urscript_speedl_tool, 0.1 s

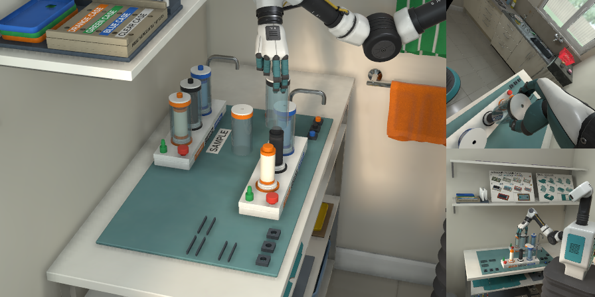R 125 781 1620, 0 100 -1, 5 -1 -100, 50, tips 15 13 125, 24 78 126, 6 78 125, -10 42 56, -22 42 51. Base. Camera 1889, 0 51 86, 100 1 0

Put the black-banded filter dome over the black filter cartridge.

speedl(in_tool([0.003, 0.001, 0.062, 0.02, -0.01, 0.00]), a=5)
rq_move(161)
set_thumb([0.000, 0.000, 0.000])
set_index([0.000, 0.000, 0.000])
set_middle([0.000, 0.000, 0.000])
set_ring([0.000, 0.000, 0.000])
set_little([0.000, 0.000, 0.000])
set_base([0.000, 0.000, 0.00])
